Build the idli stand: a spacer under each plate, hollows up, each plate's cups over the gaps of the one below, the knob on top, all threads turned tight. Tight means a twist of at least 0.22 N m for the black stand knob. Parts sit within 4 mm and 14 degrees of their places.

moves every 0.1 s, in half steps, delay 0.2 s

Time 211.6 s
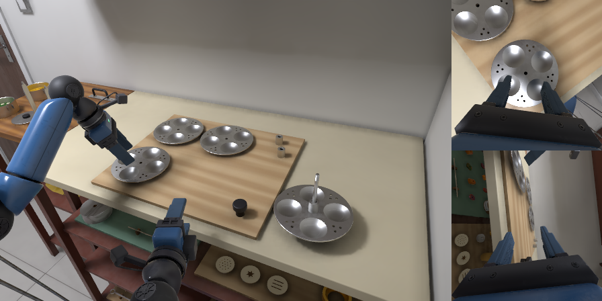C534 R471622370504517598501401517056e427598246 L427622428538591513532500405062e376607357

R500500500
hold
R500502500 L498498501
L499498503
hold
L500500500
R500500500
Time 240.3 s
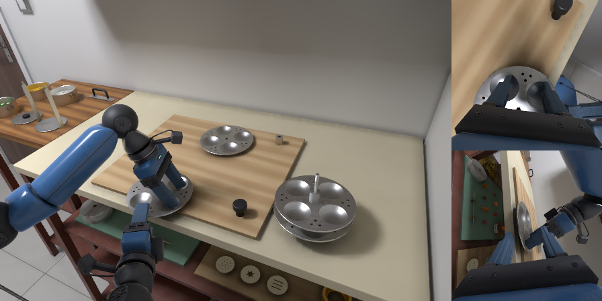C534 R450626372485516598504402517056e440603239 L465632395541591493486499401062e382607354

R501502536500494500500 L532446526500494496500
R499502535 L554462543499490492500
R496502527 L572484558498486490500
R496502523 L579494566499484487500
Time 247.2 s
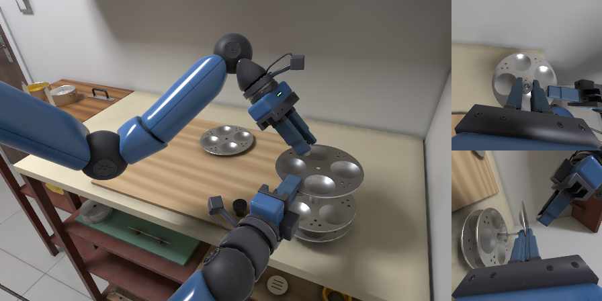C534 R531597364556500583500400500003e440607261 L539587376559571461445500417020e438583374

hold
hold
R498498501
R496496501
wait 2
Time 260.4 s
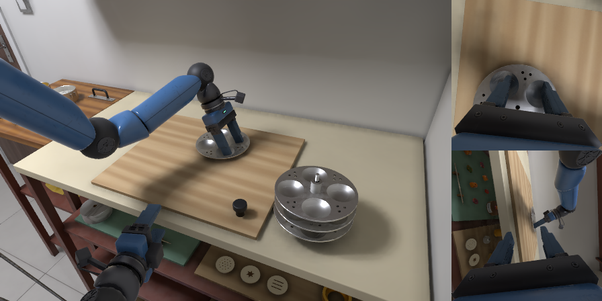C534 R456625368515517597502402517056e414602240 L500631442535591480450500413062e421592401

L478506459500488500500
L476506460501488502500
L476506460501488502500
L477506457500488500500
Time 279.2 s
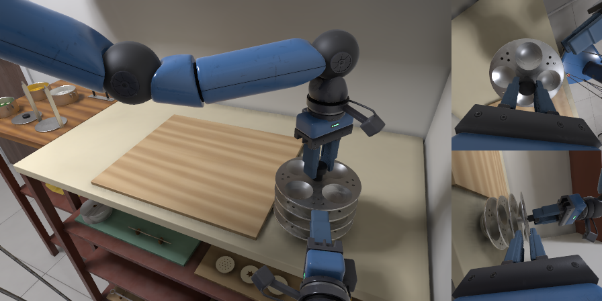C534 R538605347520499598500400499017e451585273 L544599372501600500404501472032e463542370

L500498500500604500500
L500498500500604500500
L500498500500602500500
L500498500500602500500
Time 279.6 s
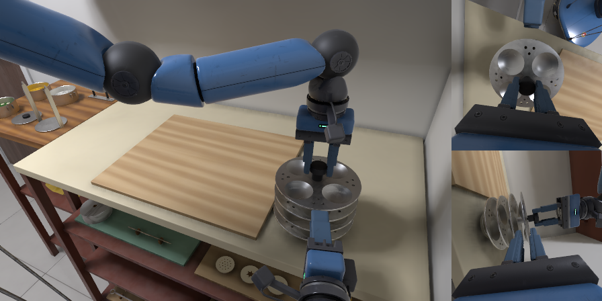C534 R538605347520499598500400499017e451585273 L544599372501600500412501548032e463541370

L500498500500604500500
L500498500500604500500
L500498500500602500500
L500498500500602500500
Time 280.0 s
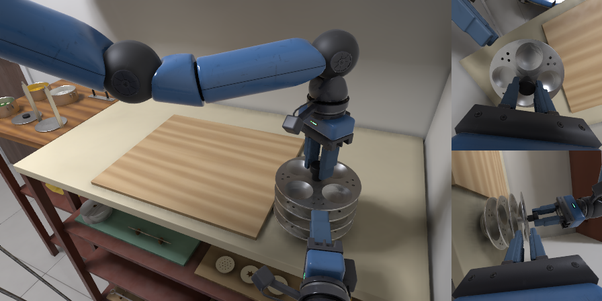C534 R538605347520499598500400499017e451585273 L544599372500600499472501596032e464541370

L500498500500602500500
L500498500500604500500
L500498500500604500500
L500498500500602500500
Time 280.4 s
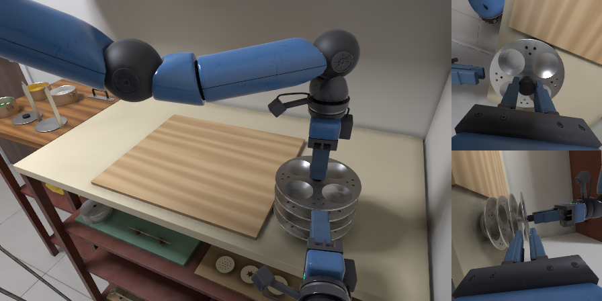C534 R538605347520499598500400499017e451585273 L544599372499600499556501583032e464540370

L500498500500602500500
L500498500500604500500
L500498500500604500500
L500498500500602500500
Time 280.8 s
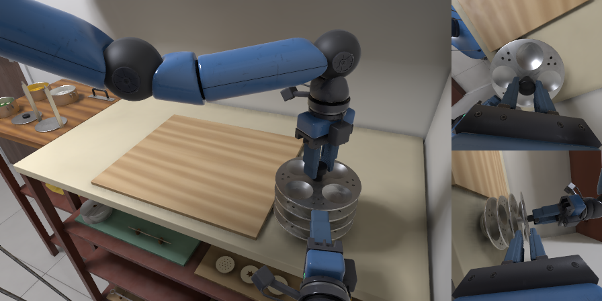C534 R538604347520499598500400499017e451585273 L544599372499600500596501529032e464540370

L500498500500602500500
L500500500500604500500
L500500500500602500500
L500500500500602500512
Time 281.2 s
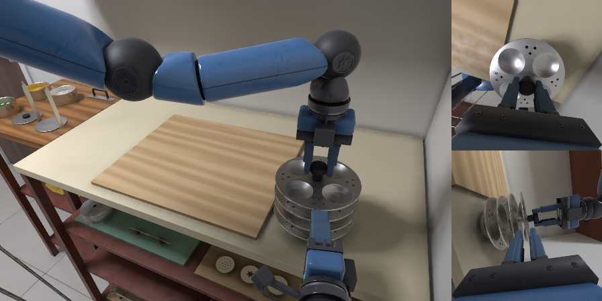C534 R538604347520499598500400499017e451585273 L544599372499600500588501453032e464540370

L500500500500604500500
L500500500500596500500
L500500500500560500500
L498498501500512500500
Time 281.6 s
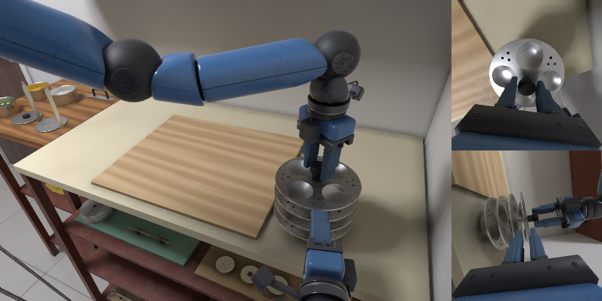C534 R538605347520499598500400499017e451585273 L544599372500600501531501405044e464541370

L498498501500456500500
L498500501500412500500
L500500500500394500500
L499498498500392500500
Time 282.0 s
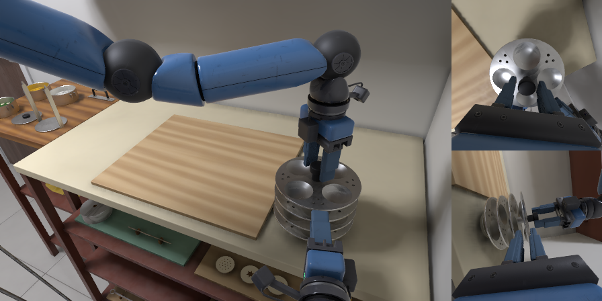C534 R538604347520499598500400499017e451585273 L544599372500600501562501422044e464541370

L499498498500390500500
L500500500500390500500
L500500500500392500500
L498498501500392500500
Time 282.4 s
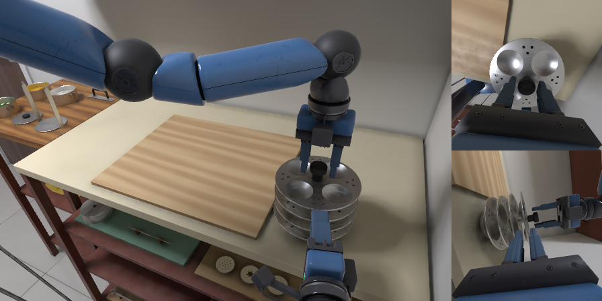C534 R538605347520499598500400499017e451585273 L544599372499600500600501493044e464540370

L498500501500390500500
L500500500500390500500
L499498498500392500500
L499498498500392500500
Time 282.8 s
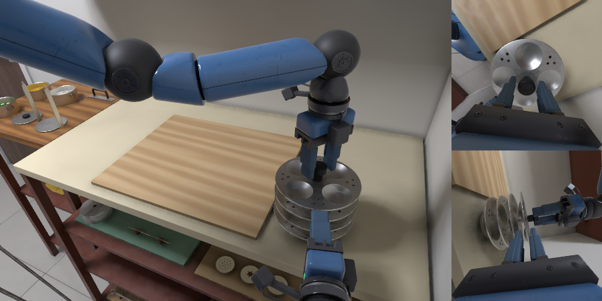C534 R538605347520499598500400499017e451585273 L544599372500600500572501569044e464540370

L500500500500390500500
L500498500500390500500
L500498500500392500500
L500500500500392500500
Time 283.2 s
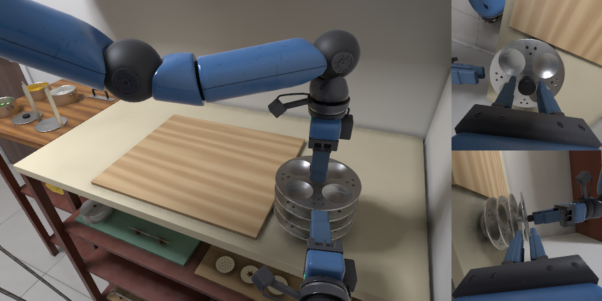C534 R538605347520499598500400499017e451585273 L544599372500600500508500600044e464541370

L500500500500390500500
L500498500500390500500
L498498501500392500500
L498498501500392500500
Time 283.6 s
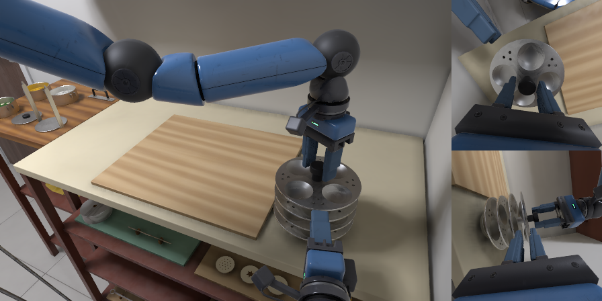C534 R538605347520499598500400499017e451585273 L544599372500600500432500573044e464541370

L500500500500390500500
L500500500500390500500
L500498500500392500500
L500498500502392499500
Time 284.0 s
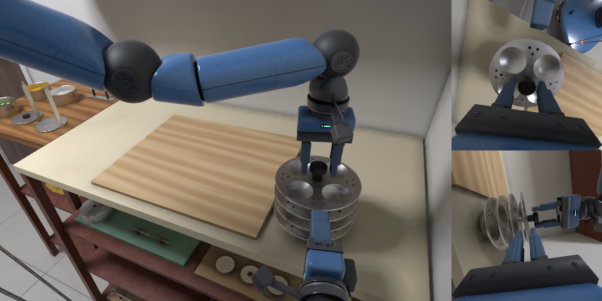C534 R538605347520499598500400499017e451585273 L544599372500600500401500489044e464541370

L500498500502390499500
L499500498500390500500
L500500500500390500500
L500498500500398500460
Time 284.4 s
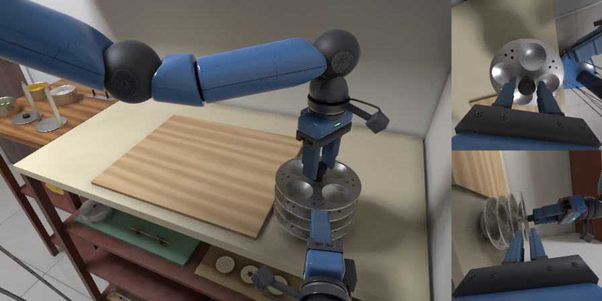C534 R538605347520499598500400499017e451585273 L544599372500600500433500425044e464541370

L498498501500434500460
L498500501500472500460
hold
L500500500500500500465
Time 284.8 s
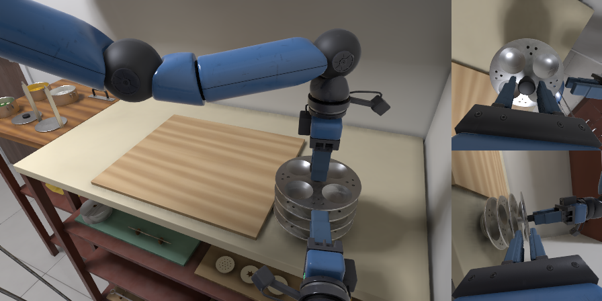C534 R538605347520499598500400499017e451585273 L544599372500600500479500402035e464541370

hold
hold
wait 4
L500500500500542500500
L500500500499586498500
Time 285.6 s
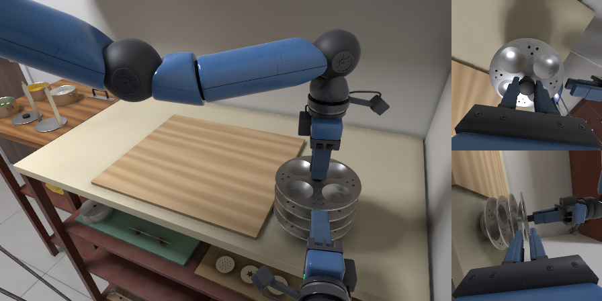C534 R538604347520499598500400499017e451585273 L544599372500600500479500402032e464540370

L500500500499602498500
L500500500500602500500
L500500500500602500500
L500500500500602500500
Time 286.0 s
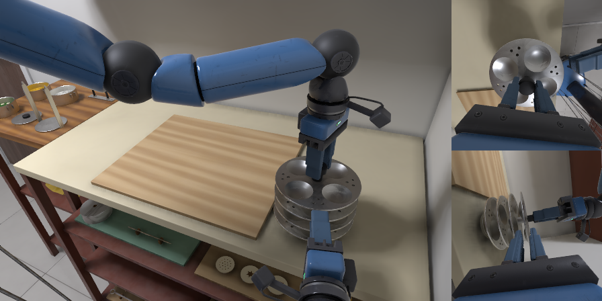C534 R538604347520499598500400499017e451585273 L544599372500600500415500447032e464541370

L500500500500602500500
L500500500500602500500
L500500500500602500500
L500500500500602500500
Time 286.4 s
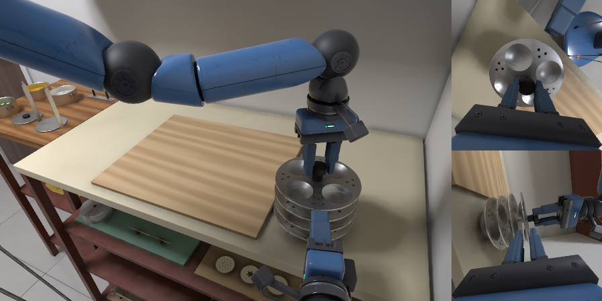C534 R538604347520499598500400499017e451585273 L544599372500600500401500513032e463541370

L500500500500602500500
L500500500500602500500
L500500500500602500500
L500500500500604500500
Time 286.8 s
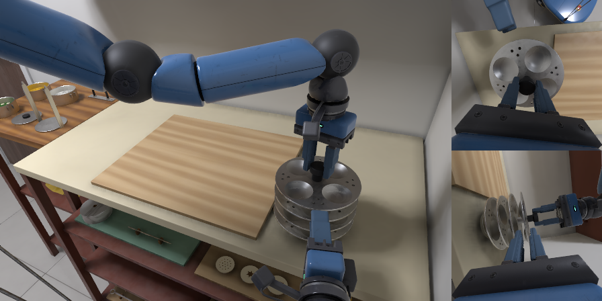C534 R538604347520499598500400499017e451585273 L544599372500600500438500579032e464541370

L500500500500604500500
L500500500500602500500
L500500500500602500500
L500500500500602500500
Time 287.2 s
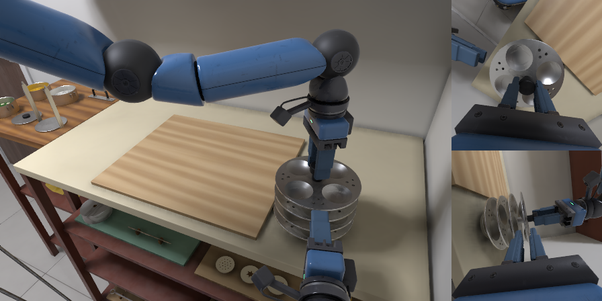C534 R538604347520499598500400499017e451585273 L544599372500600500512500599032e464541370

L500500500500602500500
L500500500500602500500
L500500500500602500500
L500500500500602500500
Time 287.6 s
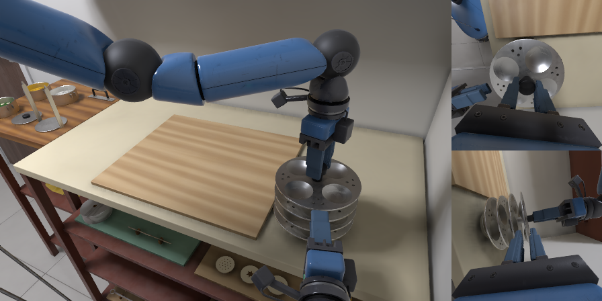C534 R538604347520499598500400499017e451585273 L544599372500600500584500555032e464541370

L500500500500602500500
L500500500500602500500
L500500500500602500500
L500500500500604500500
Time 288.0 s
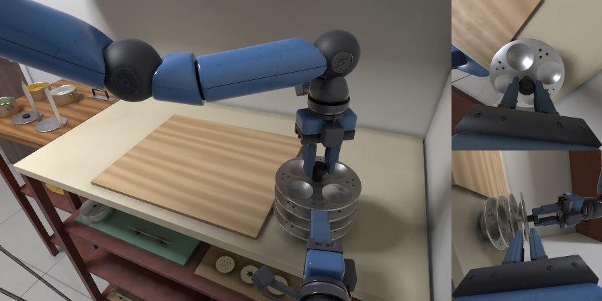C534 R538604347520499598500400499017e451585273 L544599372500600500600500490032e464540370

L500500500500604500500
L500500500500602500512
L500500500500602500500
L500500500500596500500
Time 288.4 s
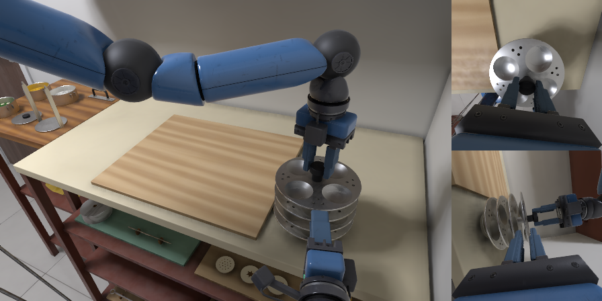C534 R538604347520499598500400499017e451585273 L544599372500600500556500417032e464541370

L500500500500560500500
L500500500500512500500
L498498501500456500500
L498498501500412500500
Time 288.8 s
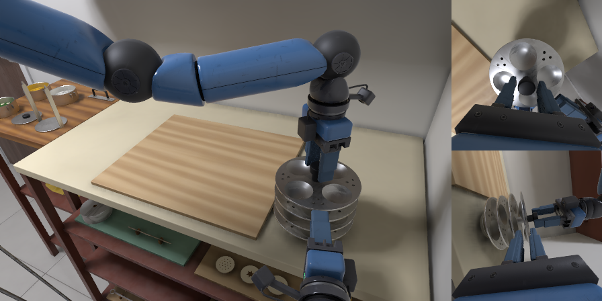C534 R538605347520499598500400499017e451585273 L544599372500600500525500403044e464541370

L500500500500394500500
L500498500500392500500
L499498498500392500500
L499500498500390500500
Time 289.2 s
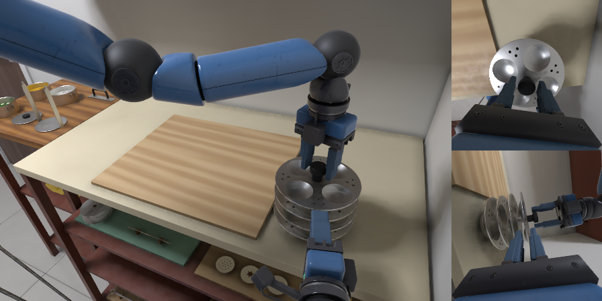C534 R538605347520499598500400499017e451585273 L544599372500600500589500454044e464540370

L500500500500390500500
L498498501500392500500
L498498501500392500500
L500500500500392500500
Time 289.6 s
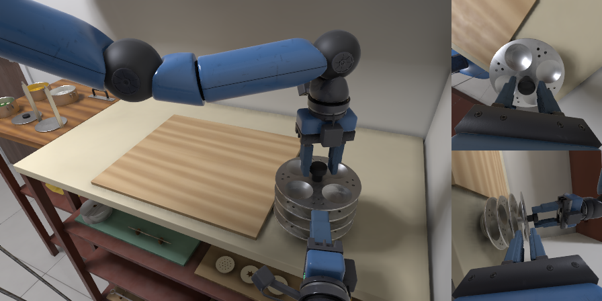C534 R538605347520499598500400499017e451585273 L544599372500600500597500525044e464541370

L500500500500390500500
L500498500500390500500
L499498498500392500500
L500498500500392500500
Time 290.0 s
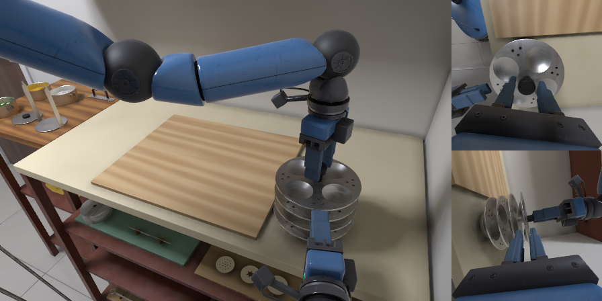C534 R538605347520499598500400499017e451585273 L544599372500600500547500588044e464541370

L500500500500390500500
L500500500500390500500
L500498500500392500500
L500498500500392500500
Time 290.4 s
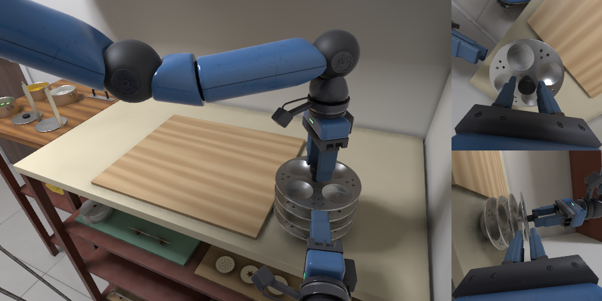C534 R538605347520499598500400499017e451585273 L544599372500600500457500590044e464541370

L500498500499392498500
L500500500499392498500
L498500501500390500500
L498500501500390500500
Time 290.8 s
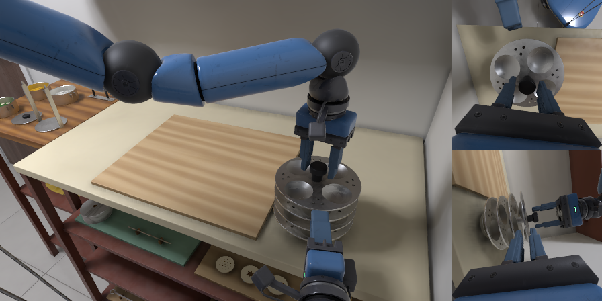C534 R538605347520499598500400499017e451585273 L544599372501600500408501540044e463541370

L499500498500392500500
L499500498500392500500
L500498500500390500500
L500498500500390500500
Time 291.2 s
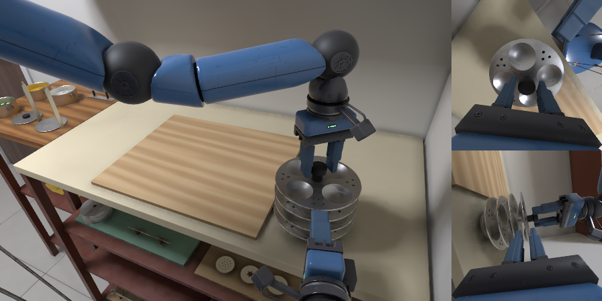C534 R538605347520499598500400499017e451585273 L544599372500600500409501459044e463541370

L500498500500390500500
L498498501500398500460
L498500501500434500460
L500500500500472500460
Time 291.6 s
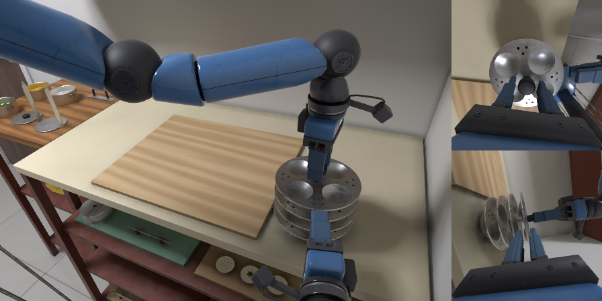C534 R538605347520499598500400499017e451585273 L544599372500600500473500404044e464541370

hold
hold
L498500501500500500467
hold
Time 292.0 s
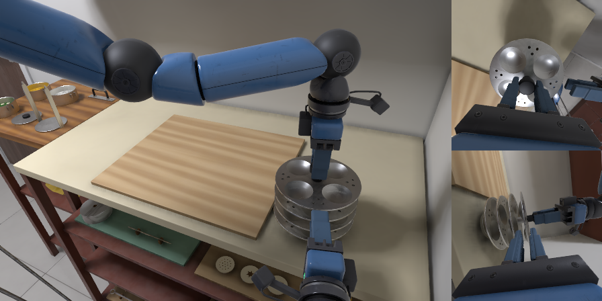C534 R538605347520499598500400499017e451585273 L544599372500600500479500402032e464541370

hold
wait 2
L500500500500544500500
L500500500500588500500
L500500500500602500500
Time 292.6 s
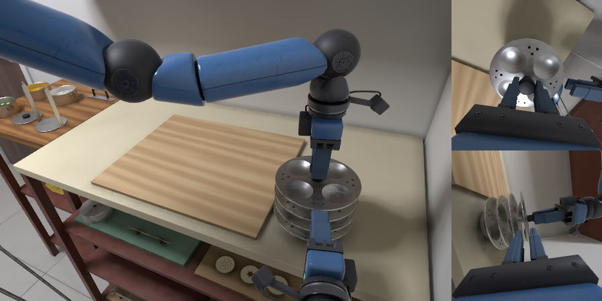C534 R538605347520499598500400499017e451585273 L544599372500600500467500406032e464541370

L500500500500602500500
L500500500500602500500
L500500500500602500500
L500500500500602500500
